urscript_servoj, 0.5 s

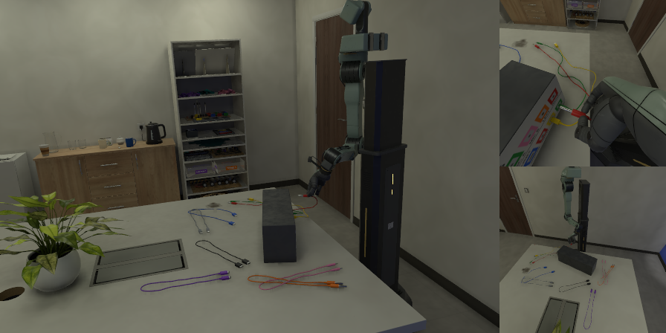R joints -110 -13 112 -28 -102 155, 91 334 892, 2 53 -85, 75 -57 -34, 0, tips 22 44 128, 24 69 130, 8 54 76, -13 51 67. Torso joints 798. Base. Camera -1241 1668 1574, 78 -57 -26, -60 -80 -5
servoj([-1.9205, -0.2293, 1.9496, -0.4942, -1.7841, 2.7040])
rq_move(255)
set_thumb([0.022, 0.044, 0.128])
set_index([0.024, 0.069, 0.130])
set_middle([0.008, 0.054, 0.076])
set_ring([-0.013, 0.051, 0.067])
set_torso([0.798])
set_base([0.000, 0.000, 0.0000])

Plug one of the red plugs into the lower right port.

servoj([-2.0495, 0.0220, 1.4595, -0.5483, -1.8343, 2.8309])
rq_move(254)
set_thumb([0.024, 0.056, 0.122])
set_index([0.026, 0.058, 0.124])
set_middle([0.008, 0.053, 0.077])
set_ring([-0.013, 0.051, 0.068])
set_base([0.000, 0.000, -0.0002])
